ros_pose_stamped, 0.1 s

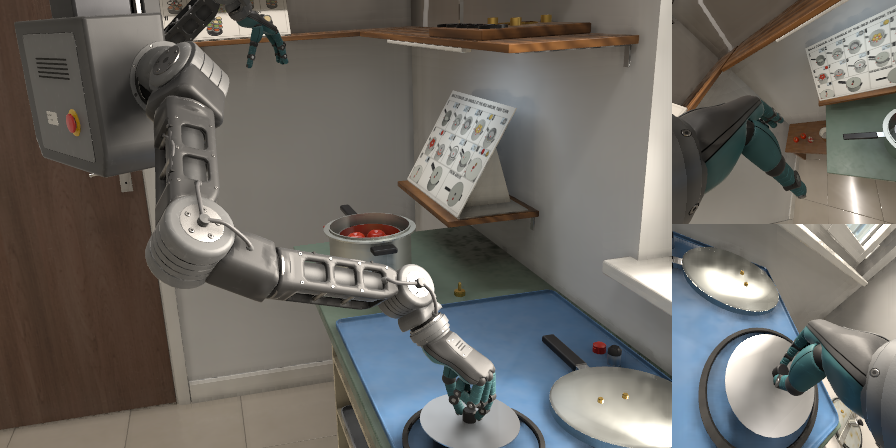R 232 -671 60, 0 0 -100, 27 -96 0, 7, tips 15 32 123, 15 62 125, 7 44 63, -10 42 56. L 579 264 562, 0 0 -100, -100 0 0, 96, tips 15 12 123, 21 -106 124, 4 -106 125, -13 -107 122. Base. Camera -531 -1239 687, 63 71 -31, 74 -67 -6
right_pose: {position: {x: 0.2319, y: -0.6714, z: 0.0601}, orientation: {x: -0.991, y: -0.136, z: 0.000, w: 0.001}}
right_gripper: {position: 0.0067}
right_thumb: {thumb_x: 0.0154, thumb_y: 0.0316, thumb_z: 0.1234}
right_index: {index_x: 0.0153, index_y: 0.0624, index_z: 0.1248}
right_middle: {middle_x: 0.0070, middle_y: 0.0441, middle_z: 0.0631}
right_ring: {ring_x: -0.0100, ring_y: 0.0424, ring_z: 0.0560}
left_pose: {position: {x: 0.5789, y: 0.2636, z: 0.5623}, orientation: {x: 0.707, y: -0.707, z: 0.000, w: 0.000}}
left_gripper: {position: 0.0960}
left_thumb: {thumb_x: 0.0150, thumb_y: 0.0120, thumb_z: 0.1231}
left_index: {index_x: 0.0211, index_y: -0.1056, index_z: 0.1242}
left_middle: {middle_x: 0.0040, middle_y: -0.1062, middle_z: 0.1253}
left_ring: {ring_x: -0.0126, ring_y: -0.1069, ring_z: 0.1215}
base: {forward: 0.0000, left: 0.0000, turn_left: 0.000}

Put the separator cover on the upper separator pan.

right_pose: {position: {x: 0.2512, y: -0.6432, z: 0.0991}, orientation: {x: -0.986, y: -0.167, z: 0.000, w: 0.001}}
right_gripper: {position: 0.0000}
right_thumb: {thumb_x: 0.0172, thumb_y: 0.0491, thumb_z: 0.1174}
right_index: {index_x: 0.0185, index_y: 0.0435, index_z: 0.1178}
right_middle: {middle_x: 0.0069, middle_y: 0.0441, middle_z: 0.0630}
right_ring: {ring_x: -0.0099, ring_y: 0.0417, ring_z: 0.0564}
left_pose: {position: {x: 0.5790, y: 0.2638, z: 0.5623}, orientation: {x: 0.707, y: -0.707, z: 0.000, w: 0.000}}
base: {forward: -0.0002, left: 0.0001, turn_left: 0.000}
